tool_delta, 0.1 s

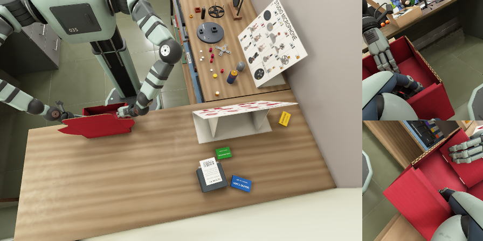R -507 942 343, -17 99 -3, 98 17 12, 81, tips 13 -31 89, 18 110 89, 3 111 91, -11 111 88. L -285 917 419, -9 92 39, 98 1 20, 40, tips 13 -20 105, 18 -72 105, 3 -73 106, -11 -74 102. Base. Camera 1754, 1 93 36, 100 -2 0

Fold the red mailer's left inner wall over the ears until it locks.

R501499506504501500500t500500500i500499500m499497503r500500500 L500501500502500501497t500498500i500500500m500501500r501501500 B500500500
